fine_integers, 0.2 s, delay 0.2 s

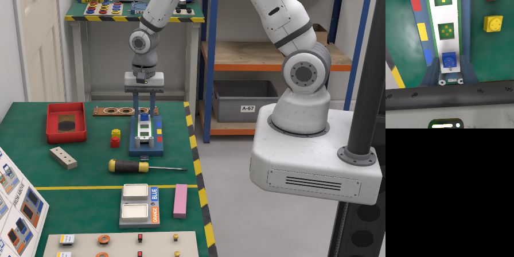R 505 -61 59, 1 0 -100, 96 26 0, 34. Base. Camera 135 1241 691, 15 -88 -45, -98 -19 4
50541,-6106,5900,19032,24925,31,3407,0,0,0

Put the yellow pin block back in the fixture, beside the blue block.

54759,-1688,8872,19023,24917,42,3407,-2,0,1
